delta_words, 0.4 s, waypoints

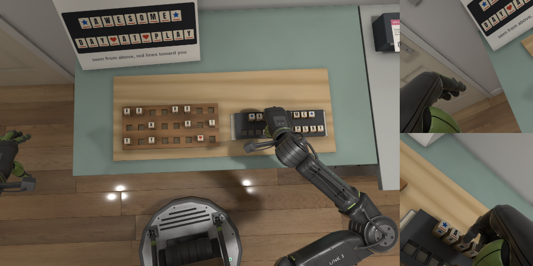R 206 969 176, 0 100 0, -4 0 100, 20, tips 15 23 124, 15 72 126, 6 43 74, -10 41 66, -22 39 59. L -459 816 59, 0 100 0, 20 0 -98, 96, tips 15 12 123, 21 -106 124, 4 -106 125, -13 -107 122, -28 -104 102. Base. Camera 1060, -1 99 15, 100 1 0

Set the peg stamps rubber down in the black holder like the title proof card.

R left 156 down 4 away 14 tipaway 0 close 1t500500500i500500499m500500501r500500500l501500500 L left 1
